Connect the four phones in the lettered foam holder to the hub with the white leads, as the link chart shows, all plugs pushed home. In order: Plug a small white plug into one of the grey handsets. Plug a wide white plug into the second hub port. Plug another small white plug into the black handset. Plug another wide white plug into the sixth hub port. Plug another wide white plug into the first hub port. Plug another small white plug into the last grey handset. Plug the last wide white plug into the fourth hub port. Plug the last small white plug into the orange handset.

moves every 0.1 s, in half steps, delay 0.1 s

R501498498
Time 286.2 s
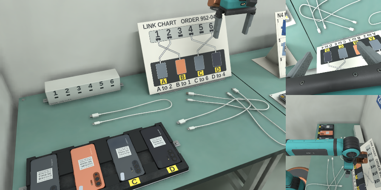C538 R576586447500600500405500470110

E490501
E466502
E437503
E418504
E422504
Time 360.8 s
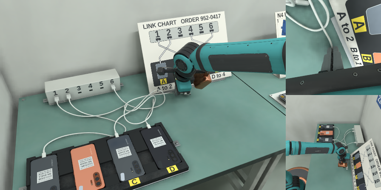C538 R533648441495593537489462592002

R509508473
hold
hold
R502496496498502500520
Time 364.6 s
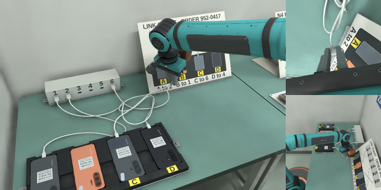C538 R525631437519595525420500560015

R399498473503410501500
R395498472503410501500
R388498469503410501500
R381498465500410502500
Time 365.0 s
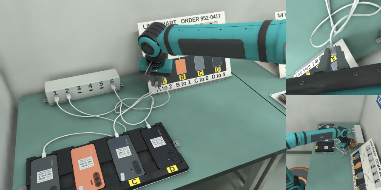C538 R508631432505595532401501514015

R369498462500420502500
R356498457500434504500
R347500454499456504500
R343500453
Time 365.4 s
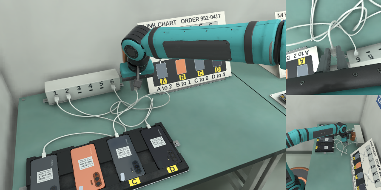C538 R487631426492595531404501471015

R344506457
R347514463
R369532485
R395548506
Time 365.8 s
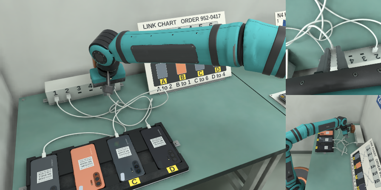C538 R461632420489595530406500465015

R435552520
R464544523
R485526516
R496510509502500501500
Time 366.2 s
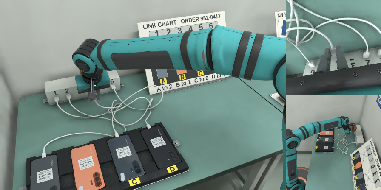C538 R450640423489595530406500465015

hold
hold
hold
hold
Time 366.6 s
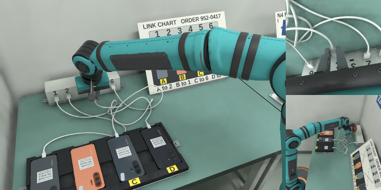C538 R450641424489595531406500465015

hold
hold
hold
hold
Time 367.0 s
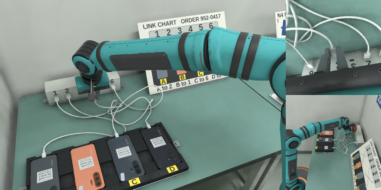C538 R450641424489595531406500465015

hold
hold
hold
hold
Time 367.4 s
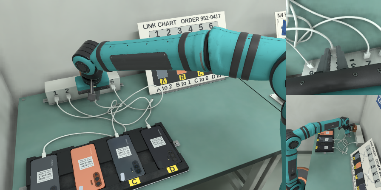C538 R450641424489595531406500465015

hold
hold
hold
hold
